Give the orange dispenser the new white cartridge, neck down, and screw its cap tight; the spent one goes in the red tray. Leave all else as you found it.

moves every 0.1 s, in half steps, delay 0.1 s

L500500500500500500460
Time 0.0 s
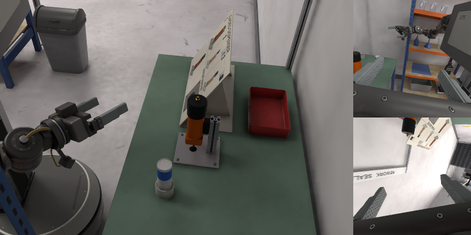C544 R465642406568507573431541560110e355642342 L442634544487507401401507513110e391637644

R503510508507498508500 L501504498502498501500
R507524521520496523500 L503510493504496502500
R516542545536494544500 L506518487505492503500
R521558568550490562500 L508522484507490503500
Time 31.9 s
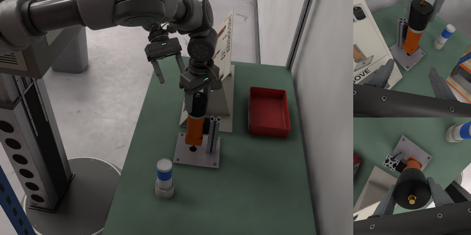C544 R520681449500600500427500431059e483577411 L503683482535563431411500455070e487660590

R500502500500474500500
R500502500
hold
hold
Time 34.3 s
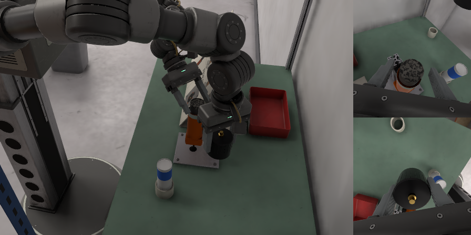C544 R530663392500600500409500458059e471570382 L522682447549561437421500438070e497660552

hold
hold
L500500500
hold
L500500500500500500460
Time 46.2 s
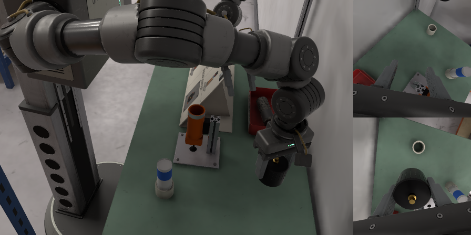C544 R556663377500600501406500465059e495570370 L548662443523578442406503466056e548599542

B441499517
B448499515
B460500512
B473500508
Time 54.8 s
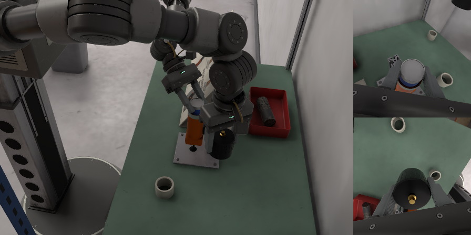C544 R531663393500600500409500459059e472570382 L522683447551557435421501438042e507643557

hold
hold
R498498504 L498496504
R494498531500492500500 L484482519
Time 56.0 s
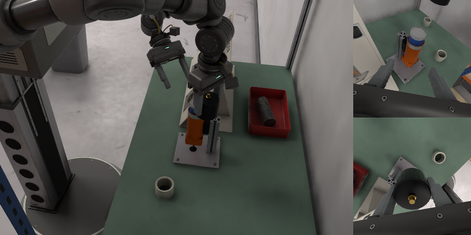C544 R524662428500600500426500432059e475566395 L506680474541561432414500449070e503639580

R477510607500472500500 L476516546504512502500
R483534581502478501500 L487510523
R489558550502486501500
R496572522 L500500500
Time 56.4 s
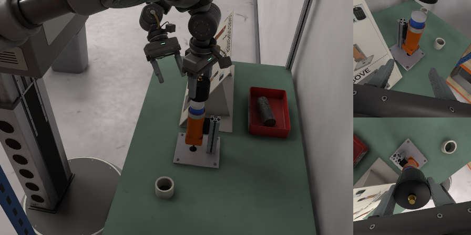C544 R520666448500600500439500421059e478566408 L502683483535562430411500455070e496641594

R499572506500498500500
R500556500
R500540500
R497526501
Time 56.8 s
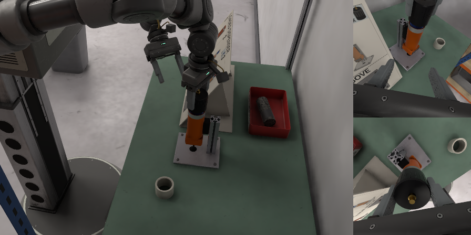C544 R520678449500600500440500420059e482575410 L502683483535563430411500455070e496641594

R498524499
R500514500
hold
R497502501
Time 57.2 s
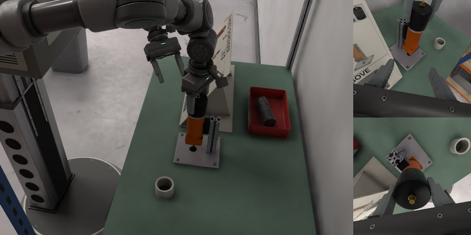C544 R520682449500600500440500420059e484579411 L502683483535563430411500455070e496641594

hold
hold
R497502501500526500500
R497502501500556500500
R497502501500586500500
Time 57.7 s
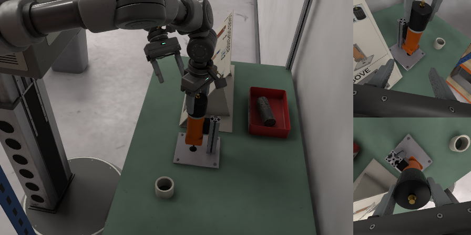C544 R520682449500600500432500426059e484579410 L502683483535563430411500455070e496641594

R497502501500604500500
R497502501500616500500
R497502501500618500500
R497502501500620500500
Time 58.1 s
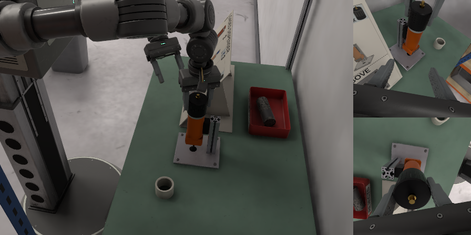C544 R520682449500600500401500487059e484583407 L502683483535563430411500455070e496641594

R497502501500618500500
R497502501500618500500e503522490
R497502501500618500500
R497502501500618500500
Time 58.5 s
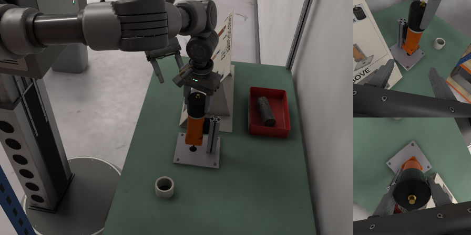C544 R520682449500600500421500562059e485589405 L502683483535563430411500455070e496641594

R497502501500618500500e502512496
R496502500500618500500e501506498
R496502500500618500500e499494502
R496502500500618500500
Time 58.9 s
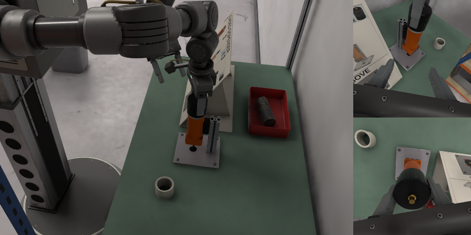C544 R520682449500600500489500599059e485591404 L502683483535563430411500455070e495641594

R496502500500618500500e501500503
R496502500500620500500e501500503
R496502503500618500500e501500503
R496502503500618500500e500502500
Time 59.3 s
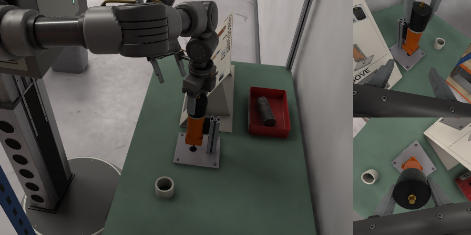C544 R520683449500600500555500583059e485591404 L502683483535563430411500455070e495641594

R496502503500618500500e501502503
R496500503500618500500e500502500
R496500503500618500500e500500500
R496500503500620500500e500502500
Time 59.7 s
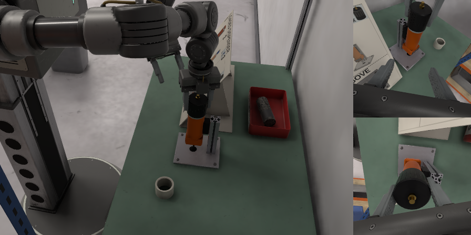C544 R520683449500600500600500509059e485591404 L502683483535563430411500455070e496641594

R496500503500620500500e501500503
R496500503500618500500e500500500
R497500501500618500500e499494502
R497498501500618500500
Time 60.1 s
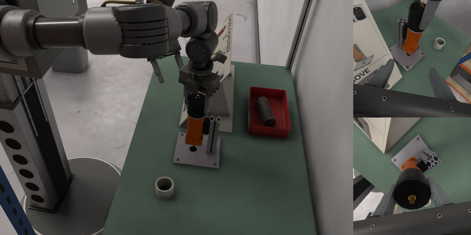C544 R520683449500600500576500435059e485591404 L502683483535563430411500455070e495641594

R497498501500614500500e501506498
R497498501500594500500e500500500
R497498501500570500500
R497498501500540500500
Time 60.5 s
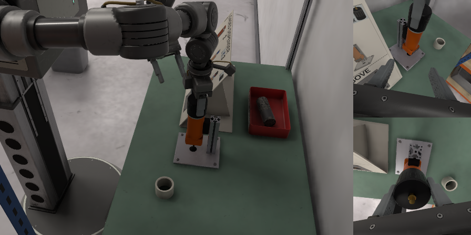C544 R520683449500600500516500401059e485592404 L502683483535563430411500455070e495641594

hold
hold
hold
R497498501500500500514
R497498501500500500511
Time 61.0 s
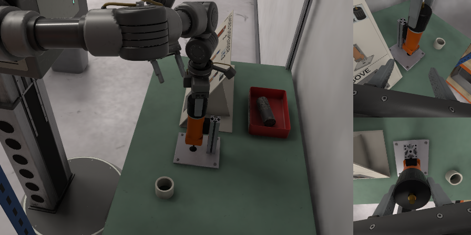C544 R520683449500600500504500400059e486592404 L502683483535563430411500455070e496641594

hold
hold
R500500500500480500500
R500500500500448500500
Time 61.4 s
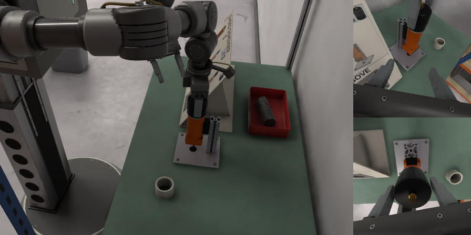C544 R520683449500600500504500400070e486592404 L502682483535563430411500455070e496641594

R500500500500416500500e497474510
R500498500500398500500
R500498500500390500500
R500500500500386500500
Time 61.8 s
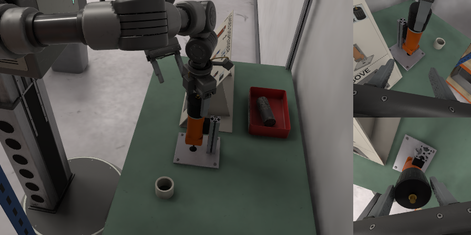C544 R520683449500600500550500413070e485588405 L502683483535563430411500455070e496641594

R500500500500386500500
R501500498500386500500e496470518
R500500500500386500500
R498498499500386500500
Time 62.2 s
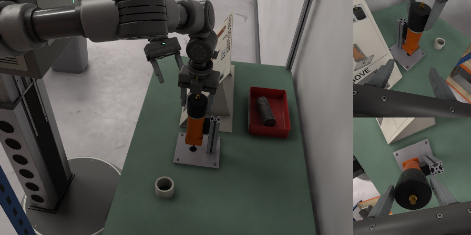C544 R520683449500600500598500482070e485584407 L502683483535563430411500455070e496641594

R497498501500386500500
R500500500500388500500e498488508
R501500498500388500500e500500500
R501500498500386500500
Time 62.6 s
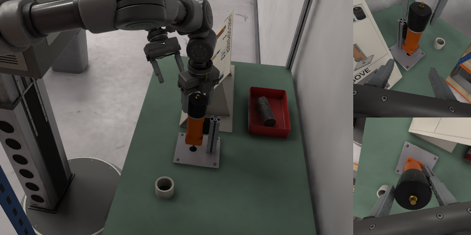C544 R520683449500600500583500556070e484579410 L502682483535563430411500455070e496641594

R501500498500386500500e500500500
R500498500500386500500
R499500502500386500500e500502496
R500500500500386500500e501504498
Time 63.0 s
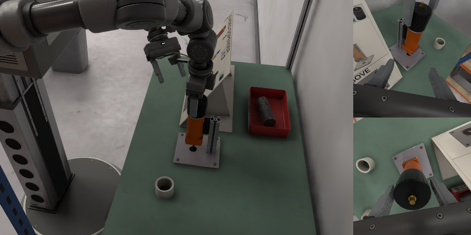C544 R520683449500600500520500598070e484579410 L502683483535563430411500455070e496641594

R500500500500386500500e501506494
R501500498500388500500
R500500500500386500500e499496502
R499500502500386500500e501504498
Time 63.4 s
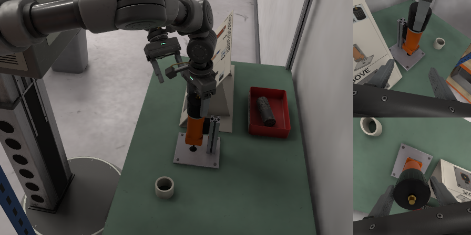C544 R520683449500600500446500584070e484579410 L502683483535563430411500455070e495641594

R499500502500398500500
R500500500500420500500e500500500
R501498498500450500500
R498500499500476500500
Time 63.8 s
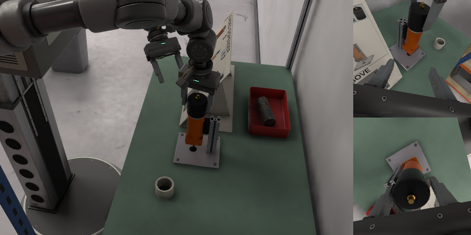C544 R520683449500600500407500536070e484579411 L502683483535563430411500455070e495641594

hold
hold
hold
R500500500502500501460
R500500500502500501460
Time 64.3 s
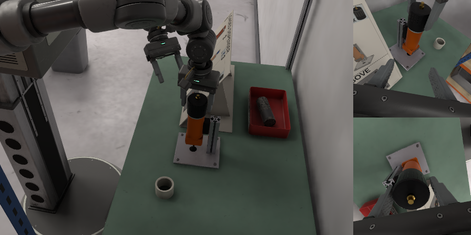C544 R520683449500600500405500530070e484579411 L502683483535563430411500455070e495641594

R500500500500500500460
R497500501500500500460
R497500501500506500490
R497500501500528500490
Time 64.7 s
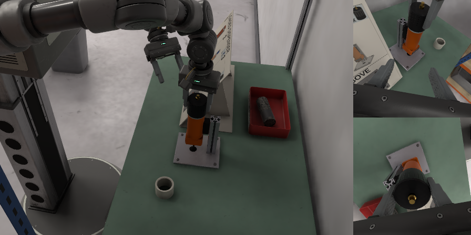C544 R520683449500600500404500530059e484579410 L502683483535563430411500455070e495641594

R497500501500554500490
R497500501500582500500
R497500501500604500500
R497500501500614500500
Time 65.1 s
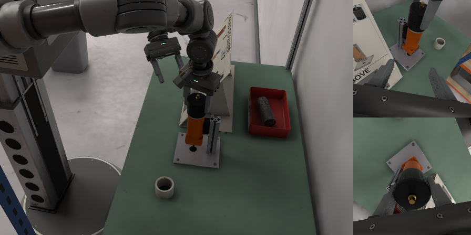C544 R520683449500600500419500558059e484581409 L502683483535563430411500455070e495641594

R497500501500618500500
R497500501500618500500
R497500501500618500500
R497500501500616500500
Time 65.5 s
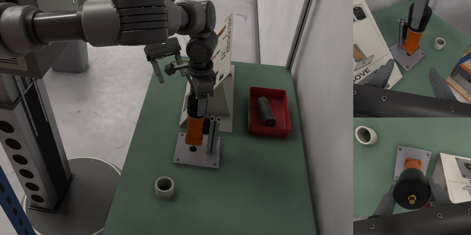C544 R520683449500600500483500599059e485587406 L502683483535563430411500455070e495641594

R497500501500616500500e503520495
R497500501500618500500e501506498
R497500501500618500500
R497500501500616500500e500500500
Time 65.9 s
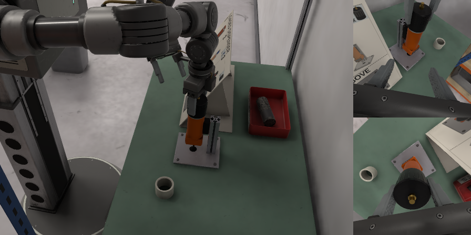C544 R520683449500600500558500582059e485591404 L502683483535563430411500455070e495641594

R497500501500618500500
R497500501500618500500e499494502
R497500501500616500500
R497500501500614500500e499494502
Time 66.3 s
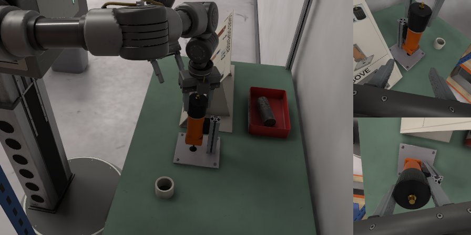C544 R520683449500600500599500515059e486592404 L502683483535563430411500455070e495641594

R497500501500616500500e500500500
R497500501500616500500e499494502
R497500501500616500500
R497500501500616500500e499494502
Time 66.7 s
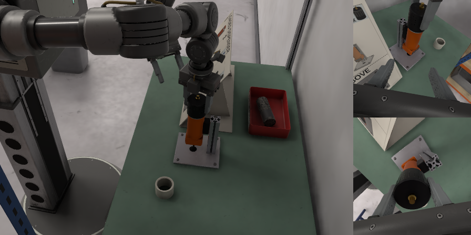C544 R520683449500600500581500441059e486591404 L502683483535563430411500455070e495641594

R497500501500612500500
R497500501500594500500
R497500501500570500500
R497500501500538500500
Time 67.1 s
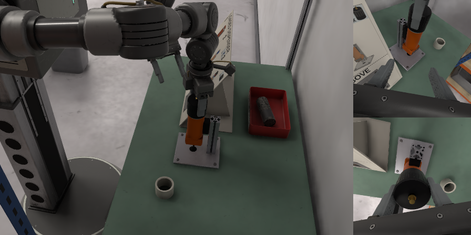C544 R520683449500600500527500404059e486592404 L502683483535563430411500455070e496641594

hold
R497500501500502500500
hold
hold
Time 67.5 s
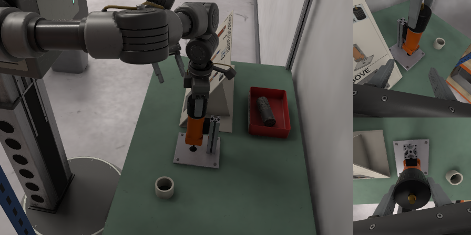C544 R520683449500600500503500400059e486594403 L502683483535563430411500455070e496641594

R500500500
hold
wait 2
R498500499500500500515
R498500499500500500511
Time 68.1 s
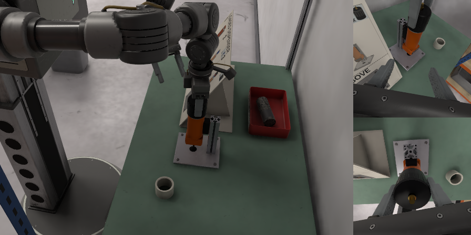C544 R520683449500600500504500400059e486594403 L502683483535563430411500455070e496641594

hold
R500498500
R500498500500486500500
R499500502500456500500
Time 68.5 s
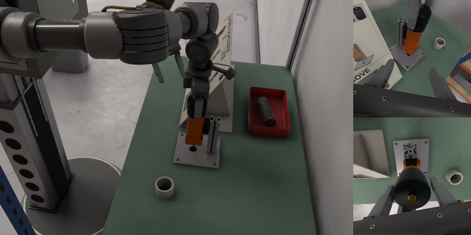C544 R520683449500600500504500400070e486594403 L502683483535563430411500455070e496641594

R499500502500424500500
R499500502500400500500e497472510
R500498500500390500500
R498498499500386500500
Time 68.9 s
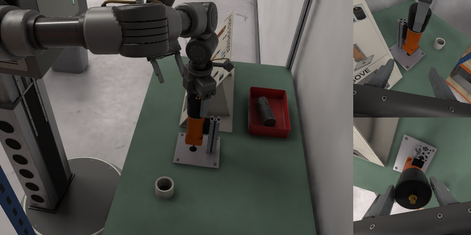C544 R520683449500600500554500416070e486591404 L502683483535563430411500455070e496641594

R498500499500386500500
R500500500500386500500
R500500500500386500500e496472513
R500498500500386500500
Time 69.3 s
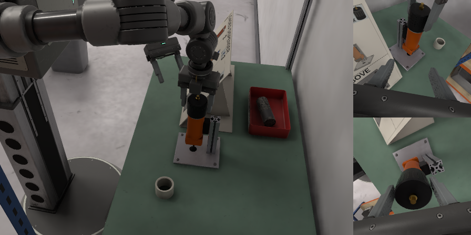C544 R520683449500600500598500478070e485586406 L502683483535563430411500455070e496641594

R500500500500386500500
R500498500500386500500e496474518
R500500500500388500500e496482509
R500498500500388500500
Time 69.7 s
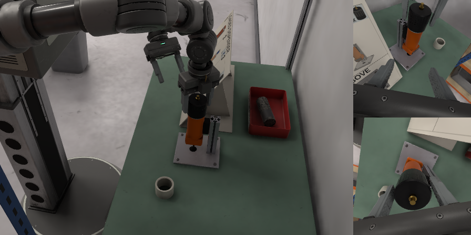C544 R520683449500600499585500553070e484581410 L502683483535563430411500455070e496641594

R500500500502386501500e499498497
R501498498500386500500e501504494
R500500500500388500500
R500500500500386500500e500500500
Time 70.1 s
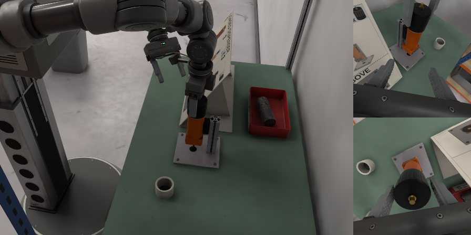C544 R520683449500600500524500597070e484580410 L502683483535563430411500455070e496641594

R500500500500386500500
R500500500500386500500e500504496
R500500500500386500500
R500500500500386500500e501506494
